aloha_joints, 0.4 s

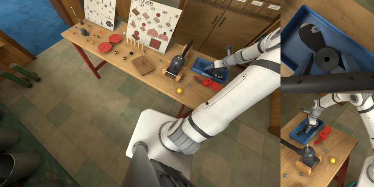R joints 22 33 103 36 33 -81, 634 -159 32, 36 20 -91, 49 -87 0, 65. Torso joints 393. Camera -19 172 602, 40 16 -90, 36 -93 0
[0.392, 0.580, 1.800, 0.633, 0.580, -1.411, 0.59, 0.393]

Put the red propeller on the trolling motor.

[0.398, 0.521, 1.796, 0.583, 0.641, -1.371, 0.64, 0.393]
